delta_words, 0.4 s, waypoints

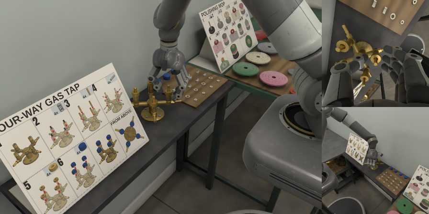R 25 615 903, 0 100 0, 96 0 -27, 38, tips 0 -32 176, 30 30 178, 0 30 178, -30 30 178. Base. Camera 727, 0 61 79, 100 0 0

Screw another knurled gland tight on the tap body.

R right 0 ccw 2 close 5t500505500i500496500m500496500r500496500 B500500500
